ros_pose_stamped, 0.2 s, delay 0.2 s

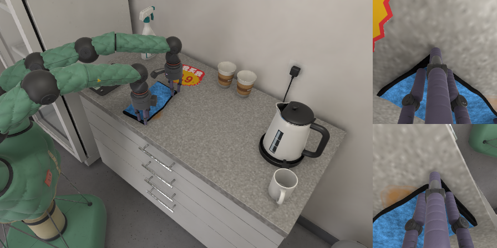R 586 137 23, 1 0 -100, -70 -71 -1, 31. L 729 317 23, 1 0 -100, 61 -79 1, 31. Camera 670 -726 906, 8 68 -73, 99 -10 2
right_pose: {position: {x: 0.5859, y: 0.1369, z: 0.0231}, orientation: {x: -0.924, y: 0.381, z: -0.002, w: 0.002}}
right_gripper: {position: 0.0309}
left_pose: {position: {x: 0.7292, y: 0.3171, z: 0.0233}, orientation: {x: 0.947, y: 0.322, z: 0.002, w: 0.002}}
left_gripper: {position: 0.0309}

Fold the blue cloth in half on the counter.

right_pose: {position: {x: 0.5860, y: 0.1370, z: 0.0295}, orientation: {x: -0.924, y: 0.381, z: -0.002, w: 0.003}}
right_gripper: {position: 0.0308}
left_pose: {position: {x: 0.7292, y: 0.3176, z: 0.0304}, orientation: {x: 0.947, y: 0.322, z: 0.003, w: 0.002}}
